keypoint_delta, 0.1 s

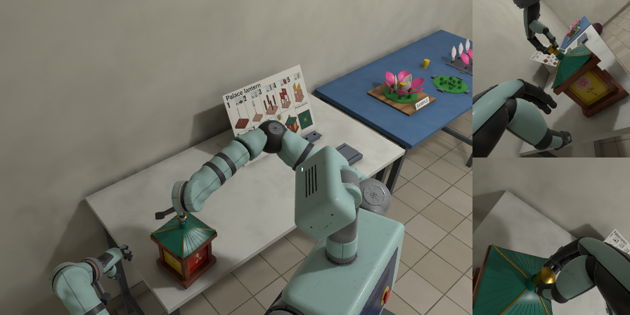R -140 937 815, -1 100 -1, -25 1 97, 22, tips 12 22 104, 17 57 105, 3 57 105. L -291 991 680, 14 94 31, -39 34 -85, 40, tips 13 -13 104, 18 -65 105, 4 -65 105. Base. Camera 1167, 1 66 75, 100 -2 0

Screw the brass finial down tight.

R499500500497500515504499486t503511497i500494498m500497499 L500500500501499503498502495t500500500i500500499 B500500500
